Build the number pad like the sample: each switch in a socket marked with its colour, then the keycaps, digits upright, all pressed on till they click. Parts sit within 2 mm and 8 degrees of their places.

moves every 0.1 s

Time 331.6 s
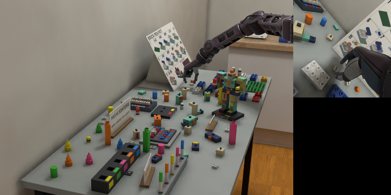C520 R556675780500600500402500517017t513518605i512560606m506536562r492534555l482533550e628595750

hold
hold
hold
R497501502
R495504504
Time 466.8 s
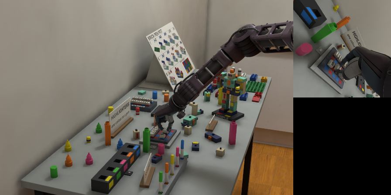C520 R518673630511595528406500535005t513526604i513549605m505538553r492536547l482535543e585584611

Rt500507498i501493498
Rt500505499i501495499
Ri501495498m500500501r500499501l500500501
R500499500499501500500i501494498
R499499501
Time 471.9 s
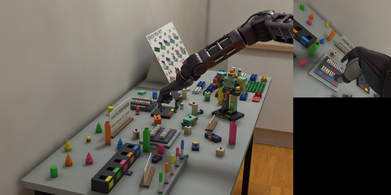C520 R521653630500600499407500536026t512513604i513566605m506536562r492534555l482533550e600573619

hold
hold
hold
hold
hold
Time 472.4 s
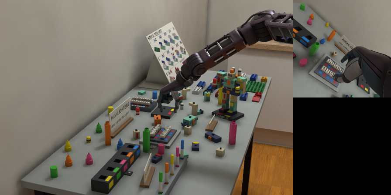C520 R521653630500600499407500536026t512513604i513566605m506536562r492534555l482533550e600573619

hold
hold
hold
hold
hold
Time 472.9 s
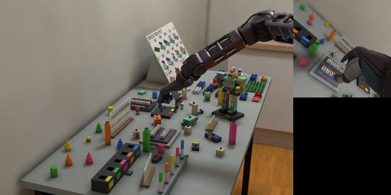C520 R521653630500600499407500536026t512513604i513566605m506536562r492534555l482533550e600573619

done
